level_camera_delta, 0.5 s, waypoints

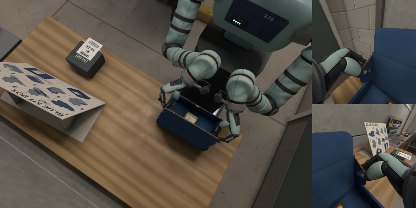R 66 708 214, -11 78 -61, -99 -3 14, 0, tips 15 34 104, 19 48 107, 3 42 104. L 237 708 104, -52 78 -35, -52 3 85, 0, tips 14 -34 103, 19 -47 106, 3 -42 105. Base. Camera 1732, 4 95 30, 100 -4 0

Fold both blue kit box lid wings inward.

R506503497500498499500t496517492i497479491m500497499 L496503503501501500500t497483492i497516492m501503499 B500500500
